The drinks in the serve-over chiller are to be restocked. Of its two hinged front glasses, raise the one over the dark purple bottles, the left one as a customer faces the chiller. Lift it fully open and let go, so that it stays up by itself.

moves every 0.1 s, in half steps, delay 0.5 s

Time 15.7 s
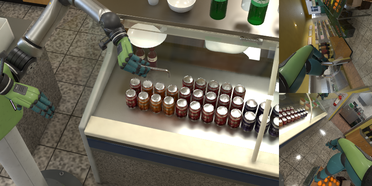C551 R396763444499600501599501489096t515488623i521606624m504606625r487607622l472604602e322744383 L488759477579553468529514595000t514452621i522447626m503455623r488449622l473451610e409749583

Lt500501500i500499500m500499500r500499500l500499500
Lt499501500i499499500m499499500r500498500l500498500
Lt499502500i500499500m499498500r500498499l500497500
Lt499503500i500499500m499498499r501498499l500497500
L498502501t499509501i500494499m499491499r500495500l500492500
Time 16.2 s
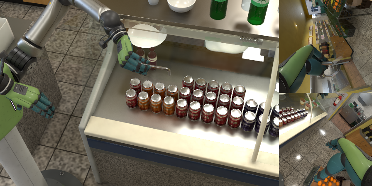C551 R396763444499600500599501489096t515488623i521606624m504606625r487607622l472604602e322744383 L488757478580551468529513595000t515452621i522446627m503455623r488449622l473451610e409749583

Lt499520502i500488498m499485500r500491500l500484500
Lt500517503i499485498m501481501r500494500l500487500
Lt500510502i499491498m500487502r500495499
Li499501500m502496502r500497500l500497500
Li500505500r500497500
